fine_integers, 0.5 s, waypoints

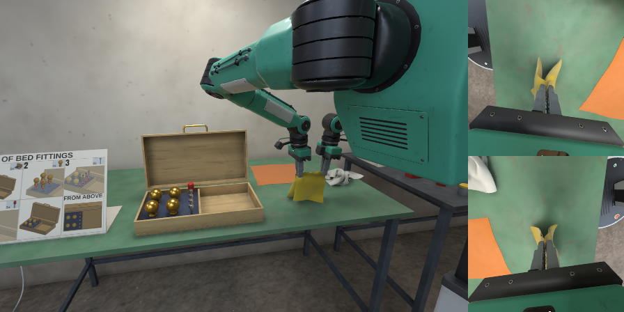R 483 -178 126, 4 9 -100, -97 23 -1, 4. L 511 -76 127, -2 -10 -100, 98 -22 1, 3. Base. Camera -208 524 494, 88 -37 -30, -40 -92 -2
48275,-17835,12595,-18977,23932,757,400,51082,-7615,12667,24018,19165,-1125,343,0,0,0

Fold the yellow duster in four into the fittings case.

48963,-15784,19666,-18999,23992,759,76,51752,-5554,19912,24042,19131,-1159,496,6,-34,1
